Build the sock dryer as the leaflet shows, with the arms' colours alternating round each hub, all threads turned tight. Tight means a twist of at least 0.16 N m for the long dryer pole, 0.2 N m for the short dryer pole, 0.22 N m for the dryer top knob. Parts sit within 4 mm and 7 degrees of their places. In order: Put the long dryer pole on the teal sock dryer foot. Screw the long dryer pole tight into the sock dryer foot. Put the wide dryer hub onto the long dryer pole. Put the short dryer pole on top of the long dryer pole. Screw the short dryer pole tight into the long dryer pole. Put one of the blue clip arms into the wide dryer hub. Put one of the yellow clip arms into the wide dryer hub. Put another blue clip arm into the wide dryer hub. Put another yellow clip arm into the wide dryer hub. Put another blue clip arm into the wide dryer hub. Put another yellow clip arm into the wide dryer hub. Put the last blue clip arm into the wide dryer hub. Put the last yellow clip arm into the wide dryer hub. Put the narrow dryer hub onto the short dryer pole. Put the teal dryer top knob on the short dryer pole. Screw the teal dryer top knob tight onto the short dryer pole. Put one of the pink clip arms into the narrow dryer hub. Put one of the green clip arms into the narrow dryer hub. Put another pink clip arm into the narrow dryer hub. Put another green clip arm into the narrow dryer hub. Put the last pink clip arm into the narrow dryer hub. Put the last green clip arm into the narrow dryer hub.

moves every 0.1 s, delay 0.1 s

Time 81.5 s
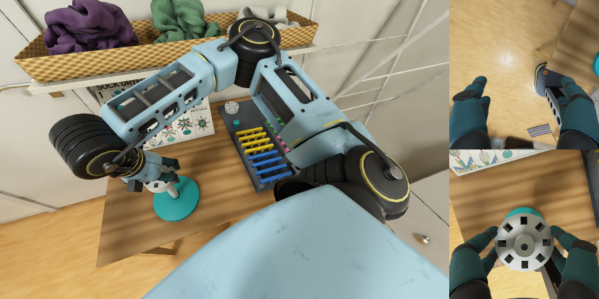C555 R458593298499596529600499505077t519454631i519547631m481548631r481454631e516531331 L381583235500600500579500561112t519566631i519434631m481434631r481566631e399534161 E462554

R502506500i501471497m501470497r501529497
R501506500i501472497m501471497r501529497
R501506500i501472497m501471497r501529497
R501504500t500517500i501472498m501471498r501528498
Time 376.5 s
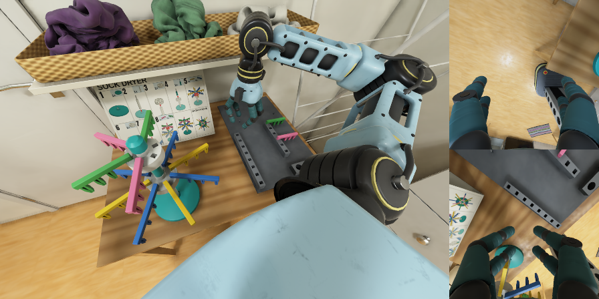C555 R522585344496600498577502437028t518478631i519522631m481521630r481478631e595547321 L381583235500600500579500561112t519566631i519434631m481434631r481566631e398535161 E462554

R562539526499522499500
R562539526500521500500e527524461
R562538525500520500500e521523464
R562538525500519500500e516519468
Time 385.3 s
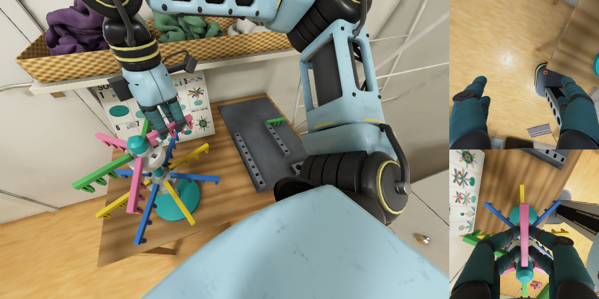C555 R472559309499600497563498423006t519489630i519511631m481511630r481489630e545516333 L381583235500600500579500561112t519566631i519434631m481434631r481566631e398535161 E462554

R501502500
R501503500
hold
R502503499
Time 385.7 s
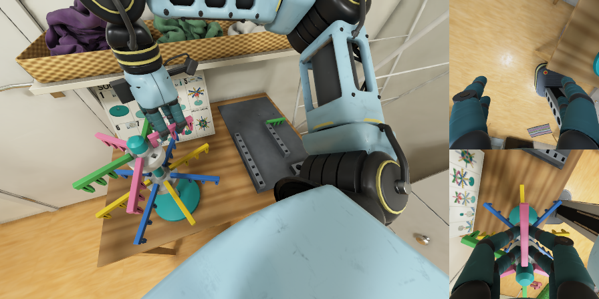C555 R471560310499600497563498423006t519489630i519511631m481511630r481489630e545517333 L381583235500600500579500561112t519566631i519434631m481434631r481566631e398535161 E462554

R502503499
R502505499
R501506500
R501506500
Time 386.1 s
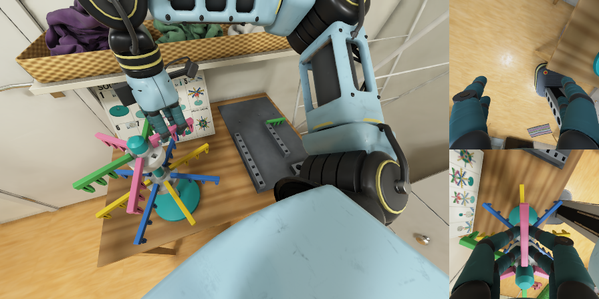C555 R472561309499600497563498423006t519489630i519511631m481511630r481489630e545517333 L381583235500600500579500561112t519566631i519434631m481434631r481566631e398535161 E462554

R502506500t499517492i501472483m501475485r501525486
R502506500
R502505500
hold
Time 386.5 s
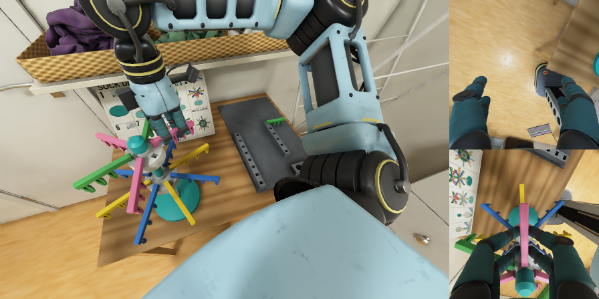C555 R472563309499600497563498422006t518489630i519511631m481511630r481489630e545518334 L381583235500600500579500561112t519566631i519434631m481434631r481566631e398535161 E462554

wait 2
Rt500513494i501478488m501480490r501519490
Rt500504498i500492497m500493497r500507497
R501499500t500499500i500501500m500501500r500499500
Rt500497500i500503500m500503500r500497500
Rt500496500i500505500m500505500r500495500
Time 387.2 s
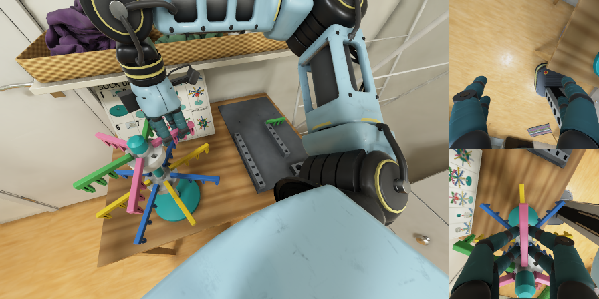C555 R472564310499600497563498422009t518487631i519513631m481513631r481488631e545518334 L381583235500600500579500561112t519566631i519434631m481434631r481566631e398535161 E462554

R502497499t500491500i500510500m500510500r500490500
R502489499i500508500m500508500r500492500
R503481500i500505500m500505500
R507479504500501500500
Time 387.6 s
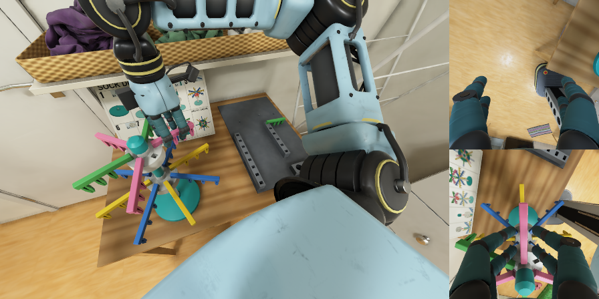C555 R472561309499600497563498423027t518478631i519522631m481522631r481479631e545517333 L381583235500600500579500561112t519566631i519434631m481434631r481566631e398535161 E462554

R513483509
R524489519500503500500
R535494527500504501500
R546499534500505501500
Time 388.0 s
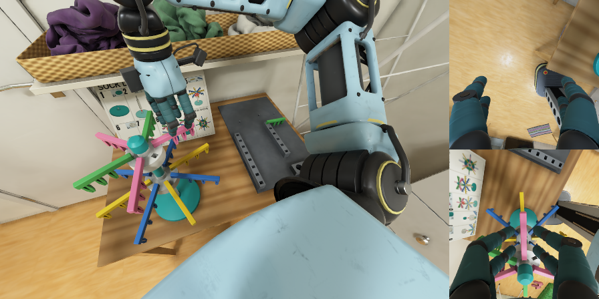C555 R477556314498600497561498421028t518478631i519522631m481522631r481478631e549517333 L381583235500600500579500561112t519566631i519434631m481434631r481566631e399535161 E462554

R552504537500506500500e553520499
R557513538500507500500e557526495
R561521538500508500500
R563528536500508500500
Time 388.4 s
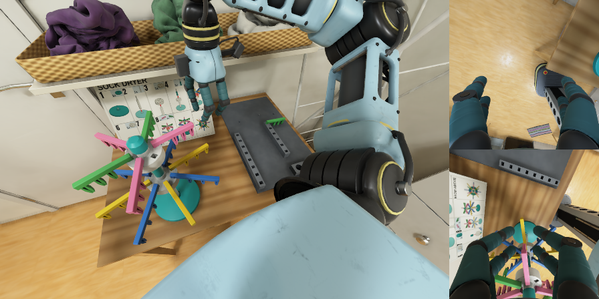C555 R495559327496600497555499417028t518478631i519522631m481522631r481478631e567524333 L381583235500600500579500561112t519566631i519434631m481434631r481566631e398535161 E462554

R564533534500508499500
R563537531500508499500
R562539529501508499500
R561540528501509499500
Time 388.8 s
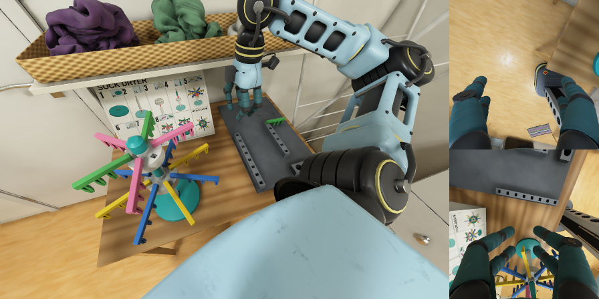C555 R517571339495600496547499412028t518478631i519522631m481522631r481478631e588539326 L381583235500600500579500561112t519566631i519434631m481434631r481566631e398535161 E462554

R560542528501509499500
R559543530500508499500e529531464
R557543532500507499500e524525467
R555543535500507499500e516519474
